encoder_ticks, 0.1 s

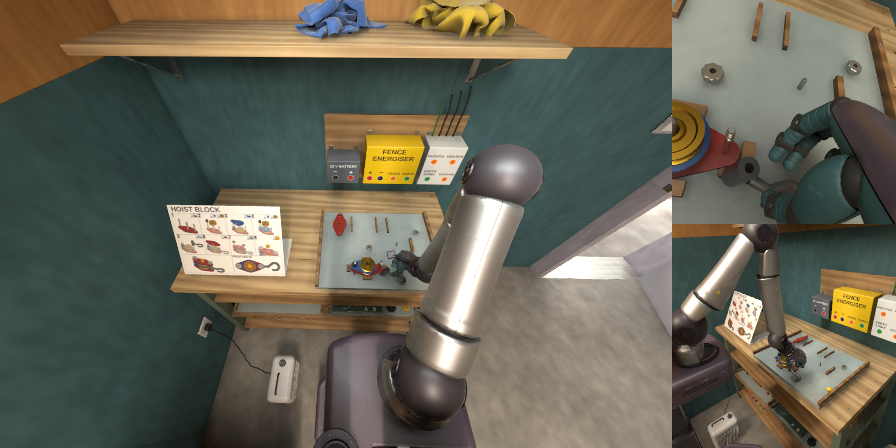R joints 21 47 1 129 -27 -30 29, 434 -62 82, -2 26 -96, 95 -28 -10, 24, tips 15 27 124, 24 66 125, 6 66 125, -10 40 66, -21 39 60. Torso joints 824. Base. Camera 18 155 864, 63 2 -78, 3 -100 0
2285,2580,2054,3514,1739,1708,2379,24,15,27,124,24,66,125,6,66,125,-10,40,66,-21,39,60,824,0,0,2048

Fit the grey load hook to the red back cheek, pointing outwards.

2290,2602,2049,3517,1745,1666,2371,24,15,27,124,23,66,125,6,66,125,-10,40,66,-21,39,59,824,0,0,2048
